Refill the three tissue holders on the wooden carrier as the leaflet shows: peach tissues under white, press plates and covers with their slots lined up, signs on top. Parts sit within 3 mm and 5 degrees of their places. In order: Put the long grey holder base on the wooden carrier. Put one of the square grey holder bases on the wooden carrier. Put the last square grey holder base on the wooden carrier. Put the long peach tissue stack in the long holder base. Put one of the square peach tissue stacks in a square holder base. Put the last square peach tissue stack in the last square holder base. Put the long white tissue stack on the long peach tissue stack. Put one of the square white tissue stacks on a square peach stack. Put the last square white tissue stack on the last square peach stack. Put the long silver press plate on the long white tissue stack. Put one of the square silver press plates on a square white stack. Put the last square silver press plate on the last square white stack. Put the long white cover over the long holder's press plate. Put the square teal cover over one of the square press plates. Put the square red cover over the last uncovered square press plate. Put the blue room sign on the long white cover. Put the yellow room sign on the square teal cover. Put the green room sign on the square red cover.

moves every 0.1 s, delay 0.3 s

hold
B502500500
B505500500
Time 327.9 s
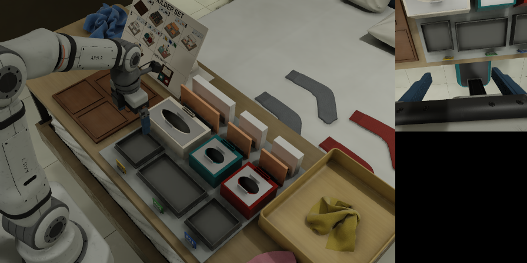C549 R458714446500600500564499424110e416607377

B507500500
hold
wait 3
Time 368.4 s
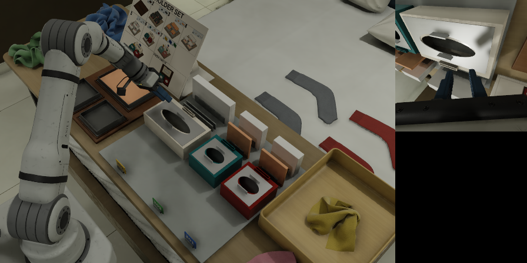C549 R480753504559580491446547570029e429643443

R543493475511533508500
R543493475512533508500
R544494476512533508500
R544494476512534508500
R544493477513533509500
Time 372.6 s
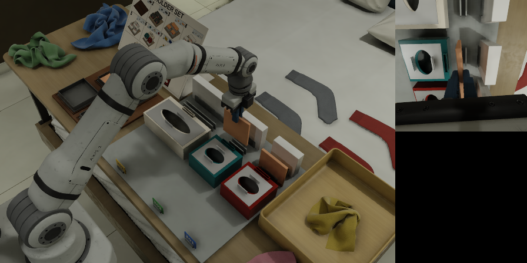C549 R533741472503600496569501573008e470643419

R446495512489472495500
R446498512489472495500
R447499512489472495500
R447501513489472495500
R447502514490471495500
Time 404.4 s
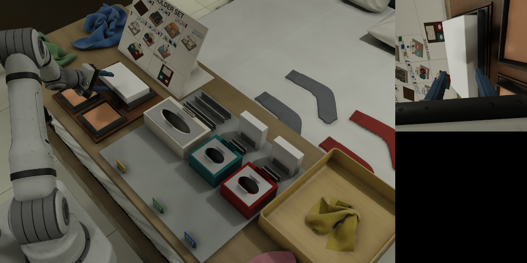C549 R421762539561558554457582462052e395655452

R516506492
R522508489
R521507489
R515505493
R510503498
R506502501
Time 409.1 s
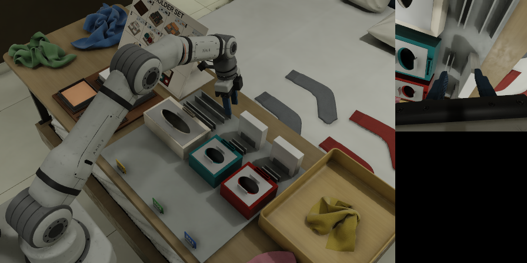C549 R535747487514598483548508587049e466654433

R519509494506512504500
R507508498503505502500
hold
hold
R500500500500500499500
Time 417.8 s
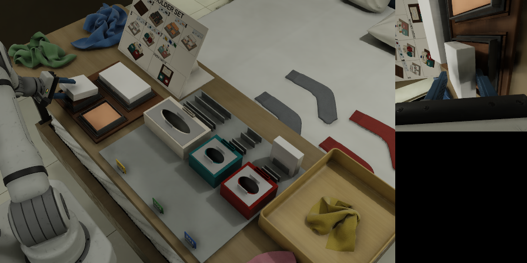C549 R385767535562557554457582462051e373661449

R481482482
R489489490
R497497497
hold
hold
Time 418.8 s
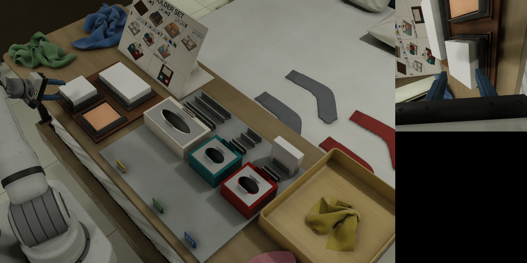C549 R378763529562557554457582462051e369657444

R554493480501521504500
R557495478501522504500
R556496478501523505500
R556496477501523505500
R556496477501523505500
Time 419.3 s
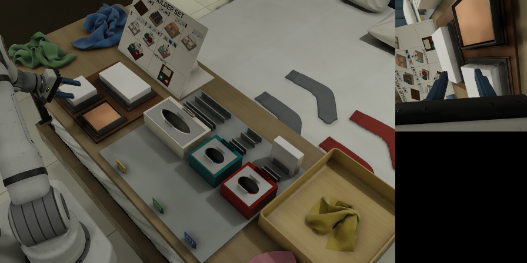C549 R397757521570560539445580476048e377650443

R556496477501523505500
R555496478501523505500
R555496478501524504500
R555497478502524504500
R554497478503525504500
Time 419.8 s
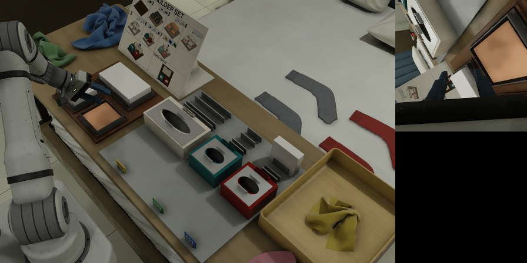C549 R425755509574566511433574503048e392645444

R554496477504525504500
R553496478504526504500
R553496478505526504500
R553496479506526504500
R553496479506526504500
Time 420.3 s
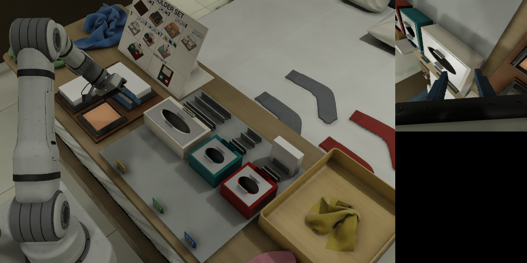C549 R452753497568572484436568535048e410642444

R552496479506526504500
R552497480507526503500
R552497480507526503500
R552496480508526503500
R552496481508526503500
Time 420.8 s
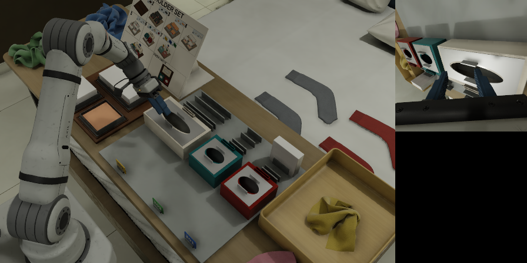C549 R479751486550579464455559567048e429641442

R552496481509526502500
R552497482509525502500
R552496483509524502500
R552496483510524501500
R553496483511523501500
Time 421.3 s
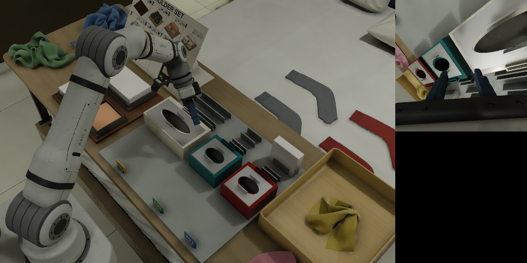C549 R505750476528587459489546588048e448643436

R553497483511522500500
R553497484511521500500
R553496485512521500500
R554496484512521500500
R555496484512521500500
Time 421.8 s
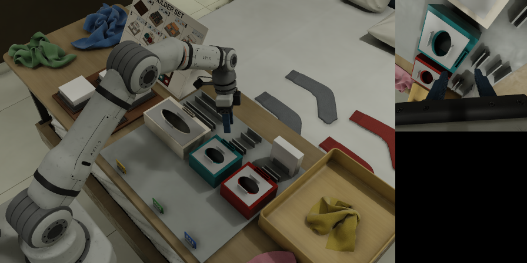C549 R531748467510594467526529592048e466648428

R555496485512520500500
R554496485512520499500
R552497485512520499500
R547500487511518500500
R534505491508513500500
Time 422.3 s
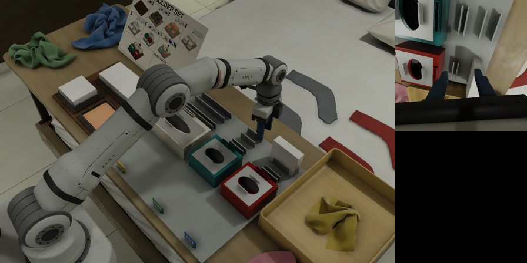C549 R558746458501599485558511581048e482658418

R520510495504507500500
R508508498502503499500
hold
hold
hold
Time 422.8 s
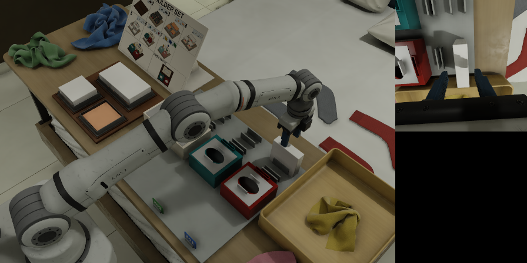C549 R576748453500600499575501566048e494672412

hold
R500507500
R499515500
R499521500
R500520500
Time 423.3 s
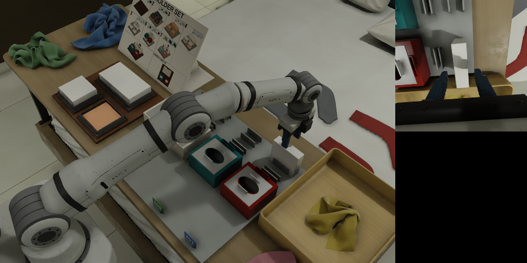C549 R576749453501600499576500565048e494672411

R500518500
R500516500
R500509500
hold
hold
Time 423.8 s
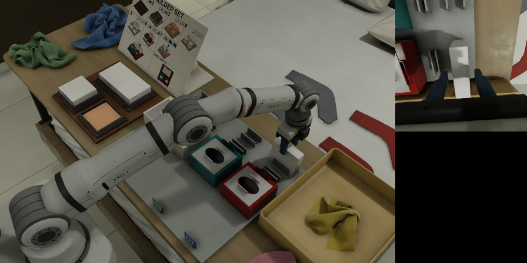C549 R576758453501600499576500565048e496675412

R500500500500500500470
hold
hold
hold
hold
hold
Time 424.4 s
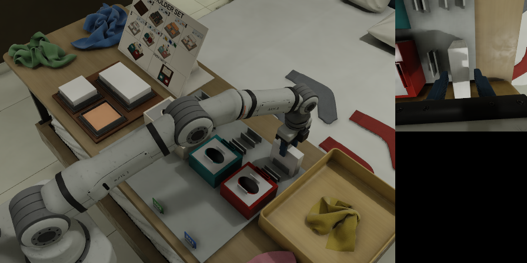C549 R576760453501600499576500565042e496677412

hold
hold
R499489500500500500492
R499477500
R497460500499499500500
R493451501498498500500
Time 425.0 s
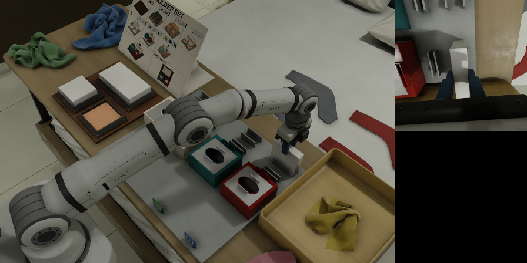C549 R576760453501600499576500565025e496677412

R482449503495493499500
R469455505491488498500
R456465508487484497500
R450476510484481497500
R446486511483479497500
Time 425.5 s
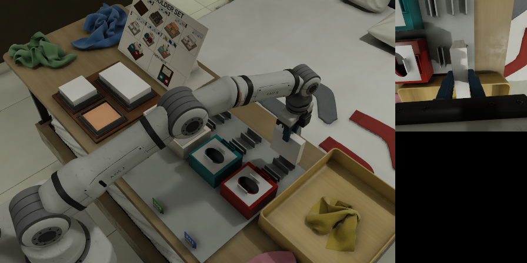C549 R573742454501600496573502568025e492666412

R445493511483478497500
R444497511483478496500
R444500512483478496500
R445502513483477496500
R446503513484475496500
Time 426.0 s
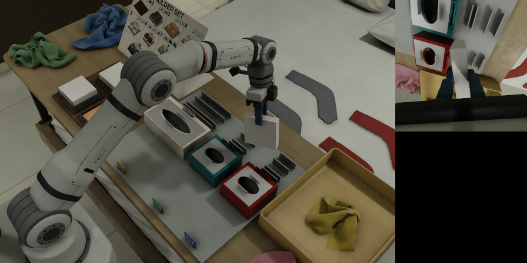C549 R549730459512596473548519586025e473646419

R446503513485474495500
R446504514486473495500
R447505515487471495500
R447505516487470496500
R447506516488470496500
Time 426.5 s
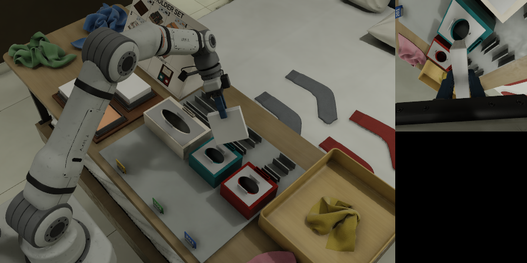C549 R521731466534583457512542590025e453637426

R447506517488470496500
R447508518489469496500
R446508518489469496500
R446509518490468496500
R446510519490468496500
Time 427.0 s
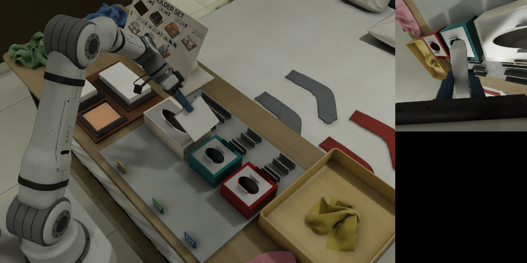C549 R495734475562570465472562574025e434631430

R446511520491469496500
R445512520492470496500
R444512519492470496500
R444513519493470496500
R444514519493470497500
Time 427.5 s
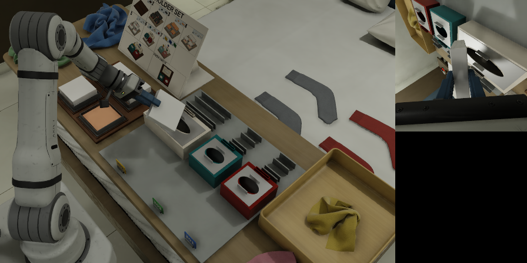C549 R468739485579561492445575537025e416630432

R444514520493471497500
R443514520493471497500
R443515519493471497500
R445516518494472497500
R450516516495475497500
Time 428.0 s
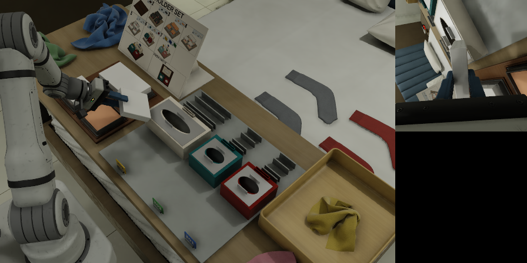C549 R439745496578557526442581496025e401632433

R464516512496482498500
R480516507498490499500
R493510503499496500500
R498504501
R500500500
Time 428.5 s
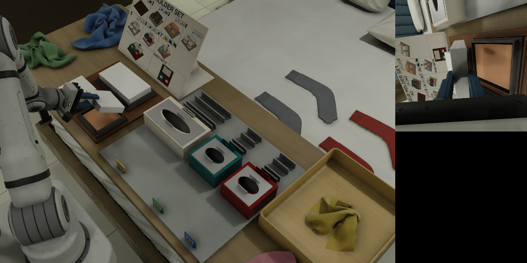C549 R414753504563557552455582464025e389636435

hold
hold
hold
R501504500
R501509501
R501512501501499500500
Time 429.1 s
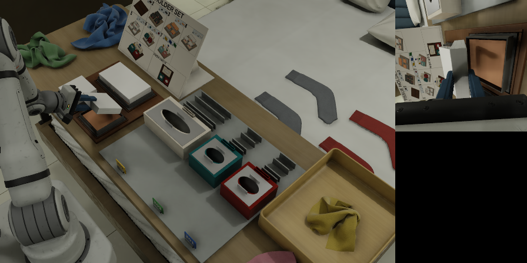C549 R412756505561558554457582462025e388638437

R500510501
R500507500
R500503500500500500526
hold
hold
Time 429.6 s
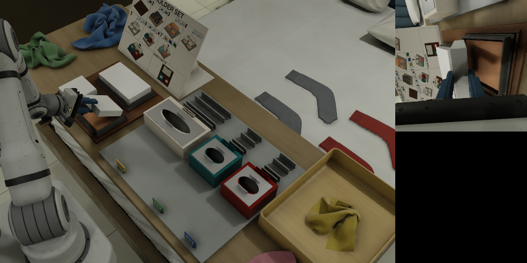C549 R412760506561557555457582462025e387640439

R500500500
hold
hold
R500501500
R499504499
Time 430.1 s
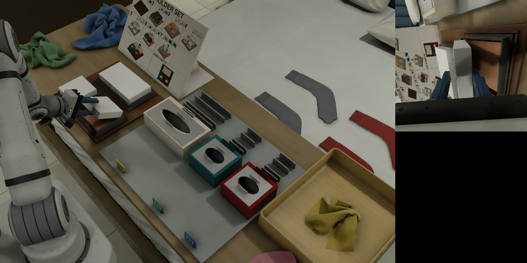C549 R412761506561557555457582462044e387641440

R498508498
R497510497
R497510497
R498509498
R499510499
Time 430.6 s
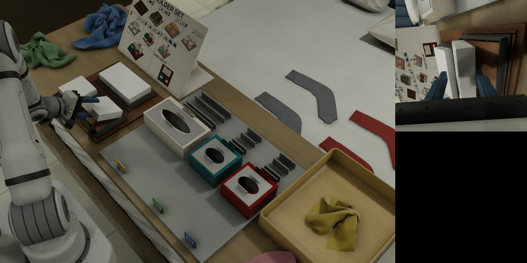C549 R412763505561557555457582462051e386642441

R499509499
R498506498
R489494489
R480483482
R481482483
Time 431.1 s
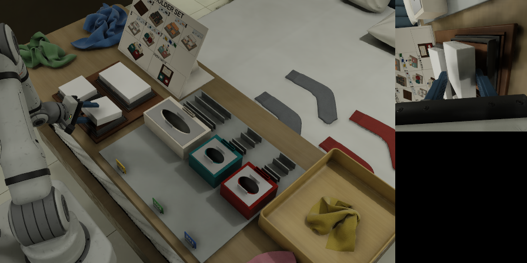C549 R411768504561557555457582462051e385646443

R489489490
hold
hold
hold
R504491499501504501500
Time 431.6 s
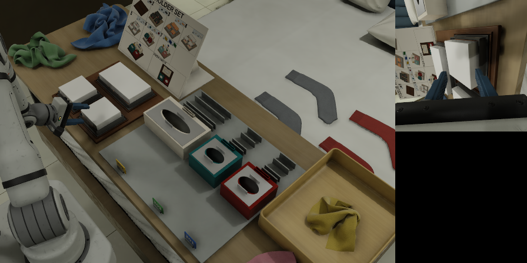C549 R404763498561557555457582462051e381641437

R510482499503508503522
R520479497506517508500
R529483496508524511500
R534486496510530513500
R536488495511531514500
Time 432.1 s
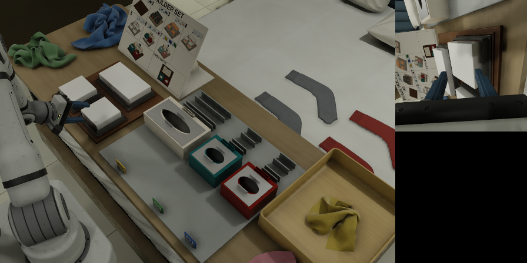C549 R405759498563557553454582466051e382639435

R535489495511532514500
R535491495511532514500
R534492496511532513500
R534492495511532513500
R533493495512532512500
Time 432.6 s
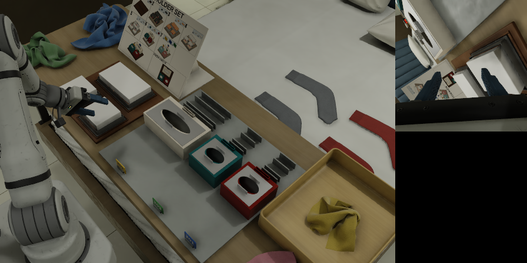C549 R422752496570565530430571509073e393633433

R532494495512532512500
R531496496511532512500
R530496497511532512500
R530497497511532511500
R530497497512532511500
